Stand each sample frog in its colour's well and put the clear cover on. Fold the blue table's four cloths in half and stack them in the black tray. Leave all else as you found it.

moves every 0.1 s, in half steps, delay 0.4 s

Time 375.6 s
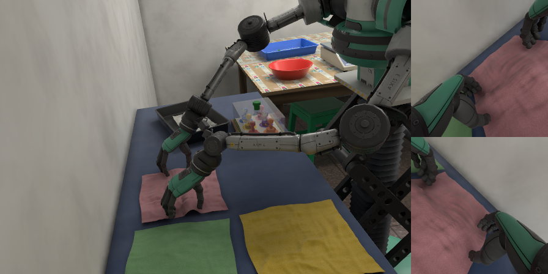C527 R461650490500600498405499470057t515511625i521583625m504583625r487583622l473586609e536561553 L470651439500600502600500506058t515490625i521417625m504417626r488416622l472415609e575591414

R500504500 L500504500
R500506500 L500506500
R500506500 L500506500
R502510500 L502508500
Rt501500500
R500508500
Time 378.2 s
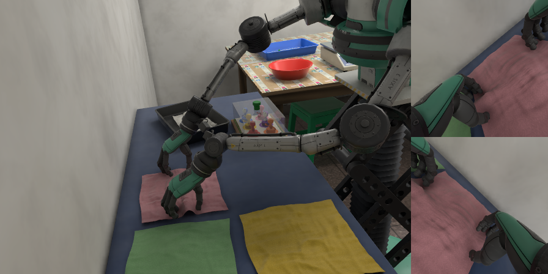C527 R461651490500600498405499469048t514512624i521571625m504579625r488572621l473574609e536562552 L470651439499600502600501506049t515486625i521426625m504417625r488427622l472424609e575591415

Rt501508499i500497500m500496500r500497501l500497500 Lt500496500i500503500m500505500r500503500l500503500
Rt501506500i500499500 Lt500498500m500505500r500503500l500503500
Rt500503500m500496500r500497500l500497500 Lt500500501r500503500l500503500
Rt500501500 Lt500502500
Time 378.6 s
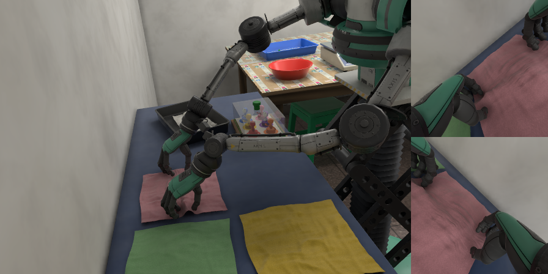C527 R461651490500600498405499469038t515519624i521567624m504576625r488570621l473572609e536562552 L470652439499600502600501506034t516475623i521432625m504419624r488428622l472426609e575591415

Rr500498500l500498500 Lt500502500r500502500l500502500
Rt500504500i500499500m500496500 Lt500499500i500502500m500505500
Rt501508499i500497500m500495500 Lt500495499i500503499m500506500
R502506502r500499500
Rt501508499i500497500m500494499r500498500l500499500 Lt500496499i500502500m501506500r500501500l501501500
R502506502t500505499i500497499m500493499r500498500l500497500 L504506499
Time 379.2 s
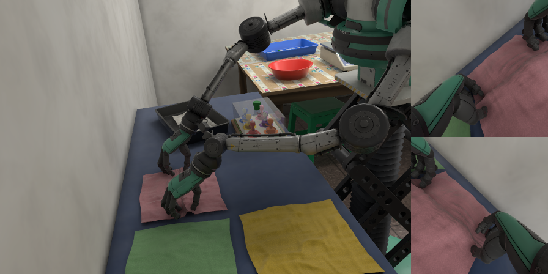C527 R461651490500600498405499469034t515521624i521565624m504575625r488565622l473567609e536562552 L470652439499600502600501506031t516474623i521435625m504421625r488433622l472431609e575591415

Rm500493499r500498500 Lt500498500m500506500l500501500
Rt500503500i500498500r500498500l500498500 L506508501i500501500m500507500r500501500l500501500
Rm500494499l500499500 L504508501t500498500i500502500r500502500l500502500
Ri500498500r500498500l500498500 Lt500498500m500507499
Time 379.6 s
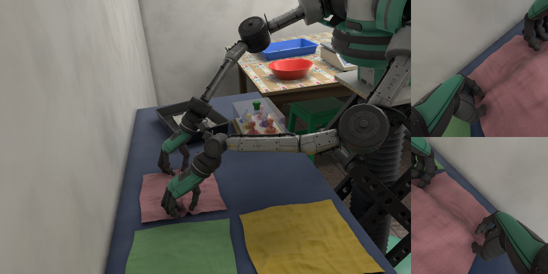C527 R460651490499600498405499469024t516529623i521562624m504574625r488564622l473566609e536562552 L470652439499600502600501506024t516469622i521438624m504422625r488434622l472432609e575591415

Rm500494500r500498500l500498500 Li500502500l500502500
Rt499498500r500498500l500498500 Lt500498500m500507499r500502500l500502500
Rt499497501i500501501r500498500l500498500 Li500502500
Rt499497501 Lt500501500i500501500l500502500
Rt500497501 Lt499502501i500499500r500501500
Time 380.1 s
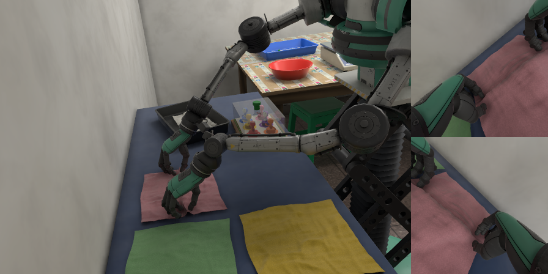C527 R460651490499600498405499469017t516532623i521559624m504570625r488561622l473563609e536562552 L470652439499600502600501506019t516467622i521440624m504425625r488436622l472434609e575591415

Rr500499500l500499500 Lt499504501r500501500
Lt499504501m500505500
Rr500499500 Li500499501
Lt500503501i500499501
hold
Rt500503499i500497499m500495499 L506506499500498498500t501496499i500502499m500506499r500501500l500501500
R504508501500500500500t500507498i500495499m500494499 L506506499500498500500t501492498i500504499m500507499
L504508499i500504499
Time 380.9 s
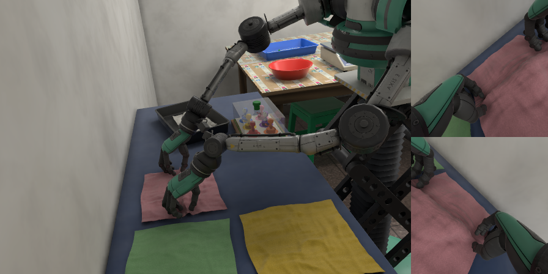C527 R460651490499600498405499469019t515530624i521560625m504569625r488558622l473560609e536562552 L470651439499600502600501506023t515470624i521439625m504426625r488439622l472437609e575591415

R504506503m500494499l499499500
Ri500499500m500494499r500499500 Lt500497499m500506499r500501500l500501500
R504506503t500502500i500499500l500498500 Li500501500
Ri500499500m500494499r500499500 L504506499
Rr500499500
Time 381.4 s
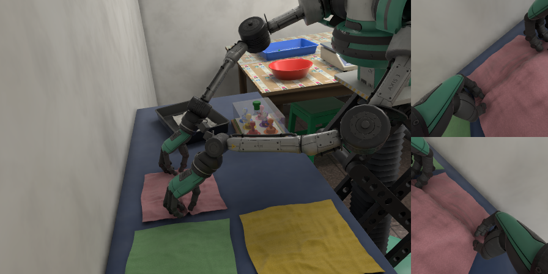C527 R460651490498600498405498469012t515535622i521555624m504568625r488557622l473560609e536562552 L470652439498600502600502506014t516465623i521443624m504428625r488440622l472438609e575592415

Rt500502500i500499500r500498500l500499500 Lr500501500
Ri500499500m500494499 Li500501499l500501500
Ri500498500l500499500
Rt500502500m500494499r500499500l500499500 Li500501500
Rm500494499r500498500l500498500
Ri500498500m500493499
Rt500502499r500498500l500498500
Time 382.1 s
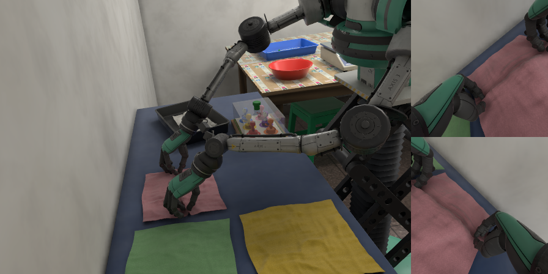C527 R460651490498600497405498469005t516539622i521553624m504565625r488555622l473557609e536562552 L470652439498600502600502506010t516462622i521445623m504430625r488441622l472439609e575592415

Ri500498499
Rt500503499i500498499m501493498r500498500l500498500
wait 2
Lt500499500
hold
Lm500505500
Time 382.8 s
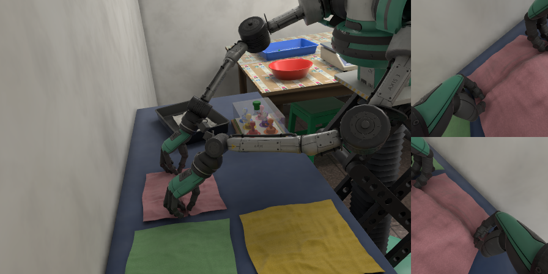C527 R460651490498600497405498469002t516540622i521551624m504563626r488552622l473554609e536562552 L470652439498600502600502506010t516462622i521445624m504430625r488441622l472440609e575591415

hold
R504504501t500501500i500499500m500497499r500502500l499502500 Lt500499500
R504500501t500493501i500508501m500503500r499508500l499508501 Li500501500r500501500l500501500
R504494501t500483502i500515501m500511500r499520501l498519501 L504506499t500498500m501505499
R502486500t500478502i500518501m500514500r500522500l500521500 L504504499i500502500m501506499
R500478500i500518500m500512500r501515499l501512499 Lr500501500
R500476500i500511500r501508499l501508499 L504500501m500505499l500501500
R500478500 L502496500t500498499i500502499m500504499r500502500
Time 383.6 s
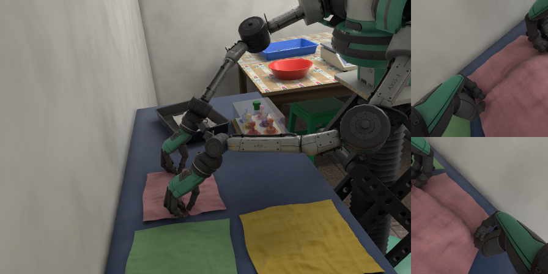C527 R461651490499600498405498469003t515539622i521553624m504561625r487554622l472556610e536562553 L470652439498600502600502506009t516462622i521445624m504431625r488442622l472440609e575591415

R500480500 L502492500t500497499l500502500
R500484500 L500484498i500502499m500502500
R500490500 L500478498
R500494498 L500474500
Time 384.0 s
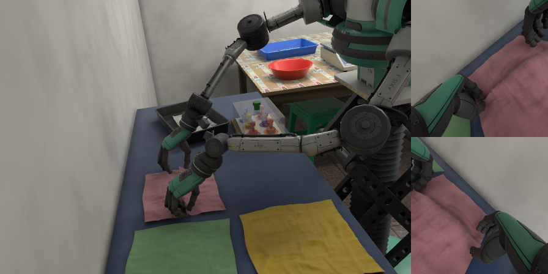C527 R461647490499600498405499469042t515518624i521575625m504576625r488576622l472576610e535560555 L470652439498600502600502506006t516461622i521446624m504434625r488443622l472441609e576592414

L500474500i499503500
R500498500 L500476500
L500478500t500497500m500501500r500501500
L500482500i500504499l501501500
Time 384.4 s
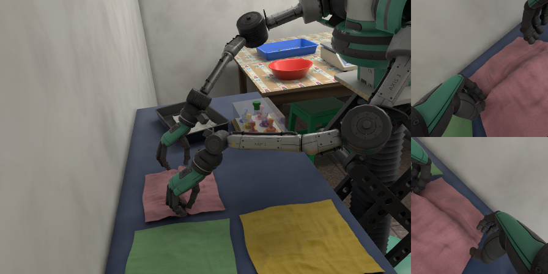C527 R461644490499600498405499469044t515517624i521576625m504577625r488577622l472579609e535558556 L470649439499600502600501507004t516461622i521446624m504438624r488444622l472443609e576591414

L500486500t500496499m500501500r500502500
L500490500t500495499i500505498m500502500l500502500
hold
Lr500501500
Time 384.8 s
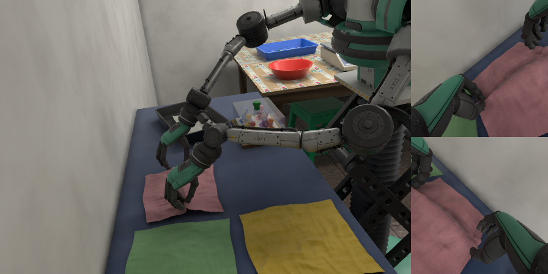C527 R461644490499600498405499469044t515517624i521576625m504577625r488577622l472579609e535558556 L470644439499600502600501507003t516461622i521446625m504438624r488445622l472443609e576590412

Lt500495498i500506498m500501500r500501500l500501500
hold
Li499506498r500501500
R502502498
